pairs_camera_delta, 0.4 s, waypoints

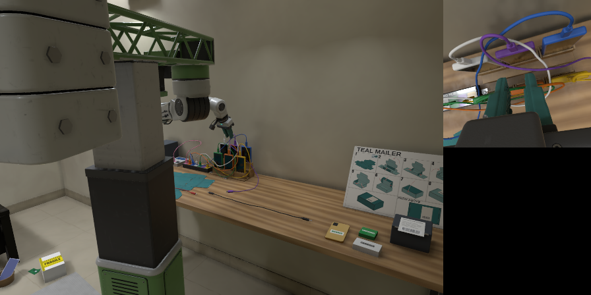R 47 -73 1761, 31 72 62, 76 21 -62, 20. Base. Camera 626, -3 -97 -25

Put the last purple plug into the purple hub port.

position x=+0 y=+28 z=-51 rotation rx=-8.1 ry=+3.8 rz=+15.9 grip=+9 | base forward=+0 left=+0 turn_left=+0.0
